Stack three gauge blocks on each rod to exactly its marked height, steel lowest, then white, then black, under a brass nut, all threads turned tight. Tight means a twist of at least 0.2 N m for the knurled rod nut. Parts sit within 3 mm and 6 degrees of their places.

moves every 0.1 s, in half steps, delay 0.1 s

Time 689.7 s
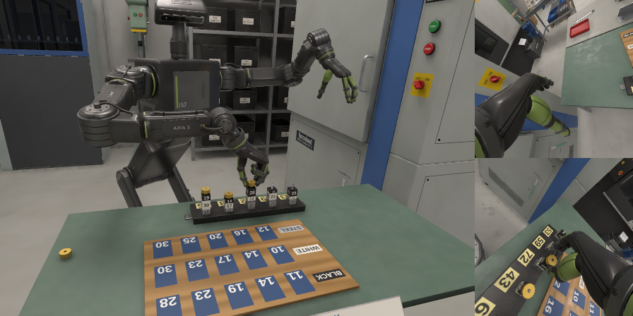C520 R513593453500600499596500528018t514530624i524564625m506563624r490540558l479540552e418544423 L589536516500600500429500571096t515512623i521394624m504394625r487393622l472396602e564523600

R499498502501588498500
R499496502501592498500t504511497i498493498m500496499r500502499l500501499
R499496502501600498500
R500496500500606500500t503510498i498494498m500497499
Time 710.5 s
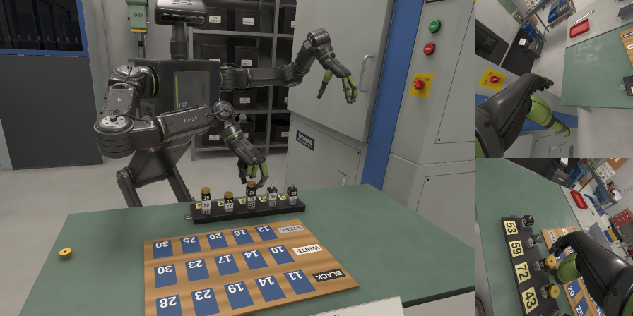C520 R513593453499600499594501465034t515522624i524571626m506572625r490542559l478540554e421548424 L589536516500600500429500571096t515512623i521394624m504394625r487393622l472396602e564523600

R497498501502408501500i500501500r500499505
R498496499503414499500r500499505
R500496500502418496500r500500502
R498496499501418498500r500500502l500500501
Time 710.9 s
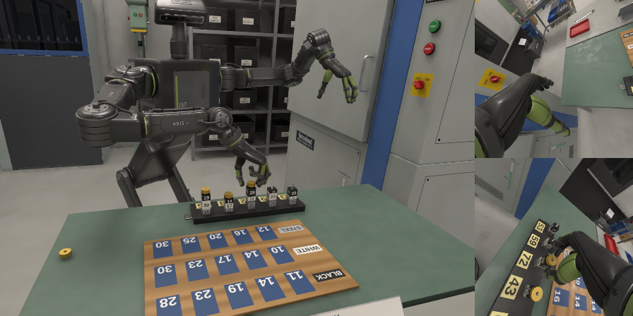C520 R513593453499600500597501524035t515522624i524572625m506572625r490540564l479539559e419543423 L589536516500600500429500571096t515512623i521394624m504394625r487393622l472396602e564523600

R498496499500416500500r500500501
R498496499500410500500t500505500i500495500m500495500
R499498502500400500500
R499498502501390498500i500495500
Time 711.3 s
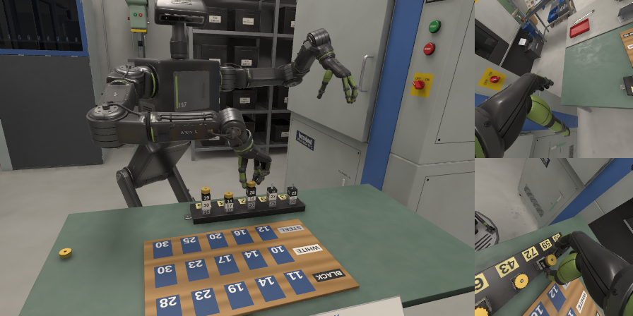C520 R513593452499600499564501576034t515522624i524571625m506571625r490540566l479539560e426544424 L589536516500600500429500571096t515512623i521394624m504394625r487393622l472396602e564523600

R499498502500388500500t500504500i500495500m500495500e603490535
R499498502500402500500t500504500i500496500m500495500
R497496501500422500500
Rt500503499i500498499m500499499
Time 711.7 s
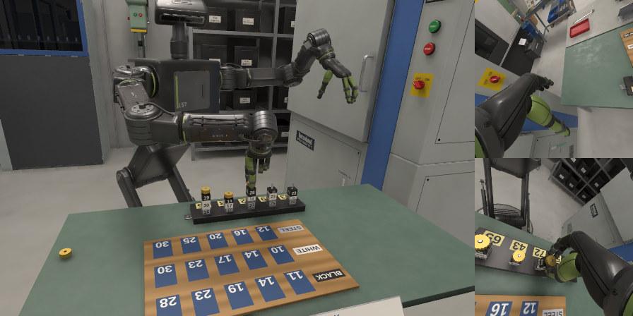C520 R514593453500600500491500600022t515528624i524565626m506565625r490540566l479539560e446544431 L589537516500600500429500571096t515512623i521394624m504394625r487393622l472396602e564523600

R496498498498514499500t500510497i499495498m500497498r500500498l500501498
R496498498498558499500t501517495i499492498m500494497r500500497l501500497e448504474
R496498498500590500500t501516495i499492498m500493497
R496498500500606500500t502514496r500500497l501500497
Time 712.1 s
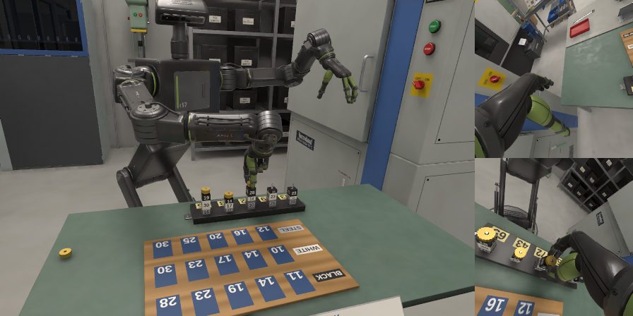C520 R513593452500600500494500600018t515530624i524563625m506564625r490540565l479539558e445544430 L589536516500600500429500571096t515512623i521394624m504394625r487393622l472396602e564523600

R496498500500612500500t503514495m500492497r500500497e406500469
R497498501501606498500t503513496m500493497l500500498
R497498501501594498500t503512496r500500497l500500498
R497498501501586498500
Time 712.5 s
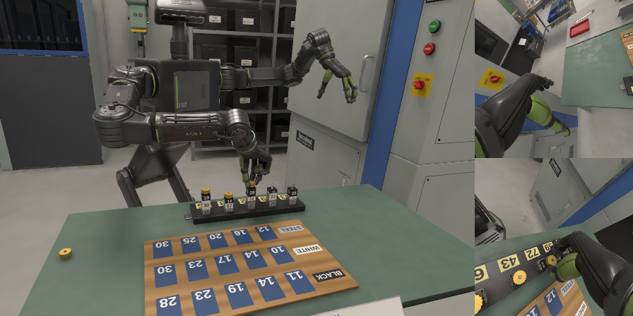C520 R513593453499600500573500568018t515531623i524563625m506564625r490540561l479539555e422544423 L589536516500600500429500571096t515512623i521394624m504394625r487393622l472396602e564523600

R497498501498582499500t503512497i498493498r500501497l500501498
R497498501498580499500e483520503
R498498499500582500500
R498498499501588498500r499501498l500501498
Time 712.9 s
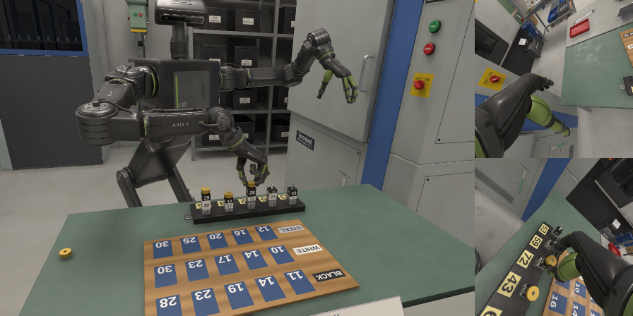C520 R513593453499600500599501514018t515530624i523563625m506564624r490541558l479540553e418546423 L589536516500600500429500571096t515512623i521394624m504394625r487393622l472396602e564523600

R498498499499594497500i499493498m500494498
R500498500499602497500t501511497
R500498500500608500500t501510497i499494498m500495499r500501499l500501499
R500496500500594500500t501505499i499498499m500498499l500501500
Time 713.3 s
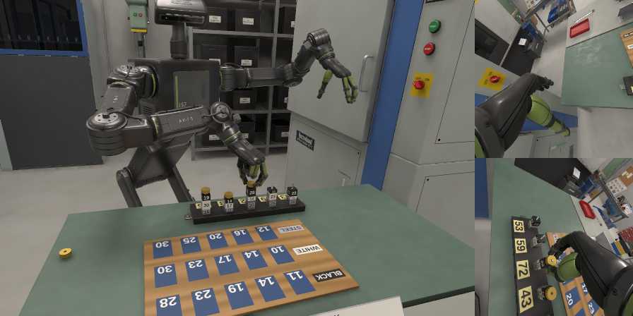C520 R513593453500600500589500454018t516530624i524563625m507563624r490541556l478541551e425550426 L589536516500600500429500571096t515512623i521394624m504394625r487393622l472396602e564523600

R500496500500570500500t501500500i500501500m500501500r500500501l500500501
R498498499500526500500t501498500i500503500m500503500r500499501l500499501
R498498499500478500500t501496500i500505501m500505500
R496498498499436502500t500494500i500508500m500507500r500500502l501499502
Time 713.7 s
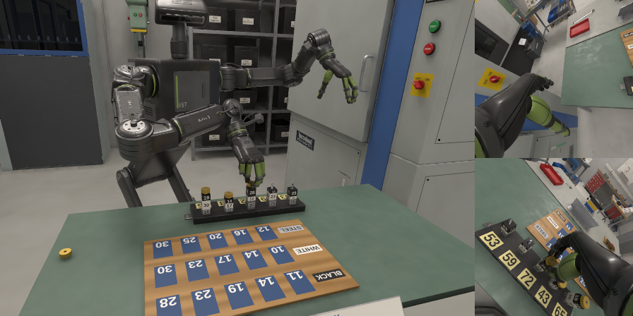C520 R514593453500600500556500417022t515528624i524564625m507565625r490541557l478541552e437555430 L589537516500600500429500571096t515512623i521394624m504394625r487393622l472396602e564523600

R496498500499406502500t500494500i500506500m500505500r500499504l501499504e426472470
R496498500500396500500t500496500l501499503
R496498500500398500500t500499500r500499506l501498503e437464478
R498498499502404501500l501498503
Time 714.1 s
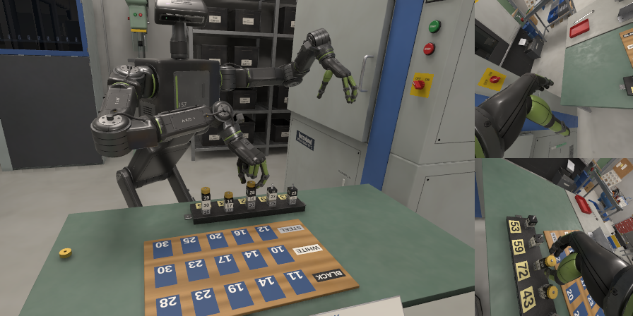C520 R513593453499600499593501464034t515522624i524572625m507571625r490540560l478540555e423550425 L589536516500600500429500571096t515512623i521394624m504394625r487393622l472396602e564523600

R498496499503410499500r500501503e485466490
R498496499502416496500r500500502l500500502
R500496500502418496500r500500502
R500496500503416499500
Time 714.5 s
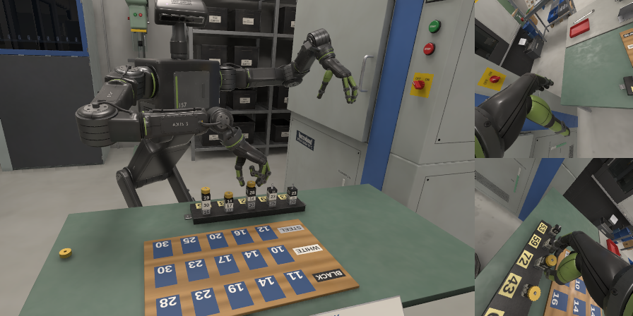C520 R513593453499600499593501538034t515522624i524572625m507571625r490540565l479538558e420543423 L589536516500600500429500571096t515512623i521394624m504394625r487393622l472396602e564523600

R498496499500414500500t500504500i500495500m500496500l500501501
R498498499500406500500
R499500502500394500500t499504500
R499498502500390500500t499504500i500495500m500496500
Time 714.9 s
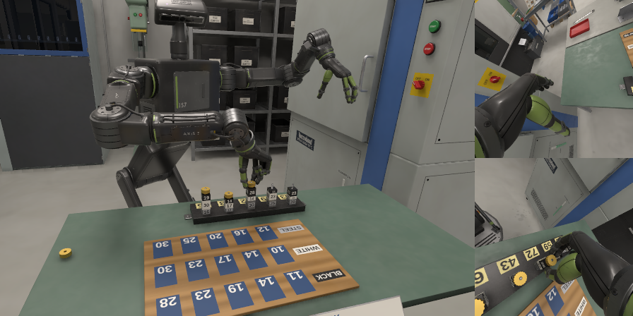C520 R513593452499600500557501582029t516525624i524568625m507569625r490540566l479539559e428545425 L589536516500600500429500571096t515512623i521394624m504394625r487393622l472396602e564523600

R500496500500392500500m500496500e600484538
R498496499500412500500t500504500
R498498499498436499500t500502500m499500500
R496498500498466499500t501509498i499495499m499497499r500501498l500500498
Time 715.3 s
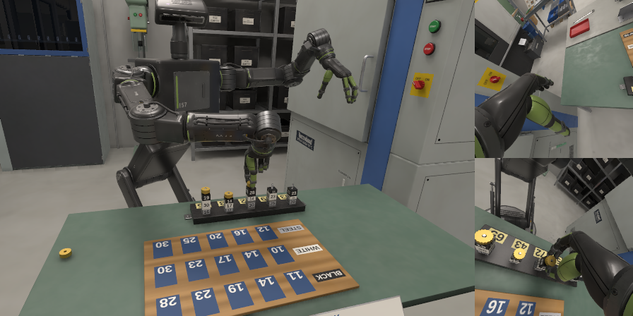C520 R514593453500600501485499599021t515528624i524565626m507565625r490540566l479539559e448543432 L589536516500600500429500571096t515512623i521394624m504394625r487393622l472396602e564523600

Rt501516495i499492497m500494497r500500497l501500497
R498498499500498500500t501512496i499494498m500496498
R498498499t501512496i499493498m500495498r500500497l501501497
Rt500511497r500500497
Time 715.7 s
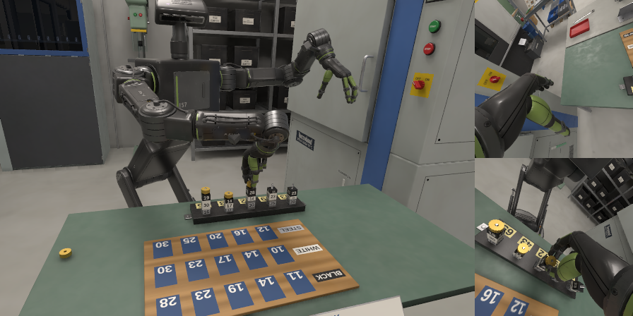C520 R514593452500600500469500595019t515530624i524564625m506564624r490540564l479539557e452543434 L589536516500600500429500571096t515512623i521394624m504394625r487393622l472396602e564523600

R497498501498504499500t500512497i499492498m500494498r500500497l500500498
R497500501498524499500r500500497l500500498
R496500498500548500500
R496500498500576500500i499494498m500495499r500501497l500501498e433510469
